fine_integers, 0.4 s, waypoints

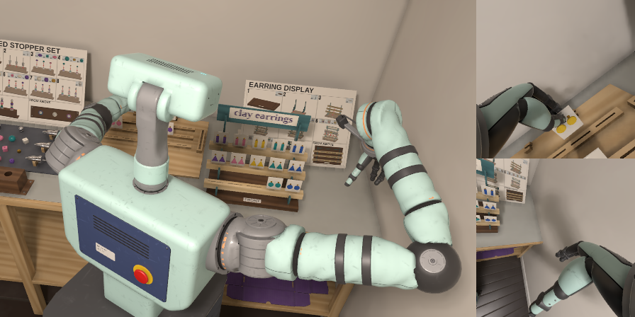R 358 -350 423, -23 13 -96, 84 -48 -26, 81, tips 13 -10 103, 18 89 104, 3 90 105. L 692 435 109, 20 -14 -97, -88 -45 -12, 0, tips 13 -34 104, 17 -44 105, 4 -44 105. Base. Camera -461 -389 1089, 69 30 -65, 49 -87 11
35758,-35029,42258,-25099,-14573,1926,8060,1263,-1036,10330,1783,8900,10427,340,8964,10528,69164,43485,10871,26421,-16368,3777,0,1260,-3409,10387,1690,-4411,10521,358,-4379,10507,0,0,0

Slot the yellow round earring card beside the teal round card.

35774,-35046,42249,-25105,-14575,1925,8060,1258,-1031,10331,1785,8896,10429,337,8960,10529,69206,43522,11395,26401,-16368,3775,0,1355,-4335,10068,1711,-3701,10215,363,-3980,10316,-5,6,3
